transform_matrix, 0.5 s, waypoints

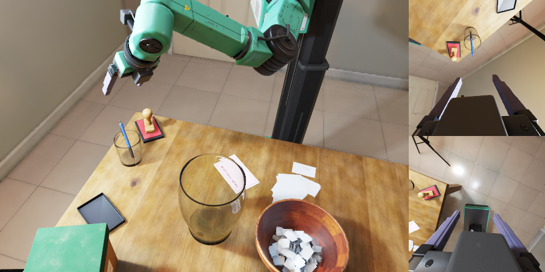R 494 30 1056, 0 0 -100, 0 -100 0, 80. L 497 467 1040, 44 -43 -79, 79 61 11, 74. Camera 314 1075 1455, -1 -72 -69, -100 1 1
right matrix: 1.000 -0.001 -0.003 0.494 -0.001 -1.000 -0.002 0.030 -0.003 0.002 -1.000 1.056; gripper: 0.080
left matrix: -0.434 0.789 0.435 0.497 0.670 0.606 -0.429 0.467 -0.602 0.106 -0.792 1.040; gripper: 0.074

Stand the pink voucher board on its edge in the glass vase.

right matrix: 1.000 -0.001 -0.001 0.494 -0.001 -1.000 -0.001 0.031 -0.001 0.001 -1.000 1.056
left matrix: -0.437 0.788 0.433 0.497 0.672 0.606 -0.426 0.468 -0.598 0.105 -0.794 1.042; gripper: 0.080
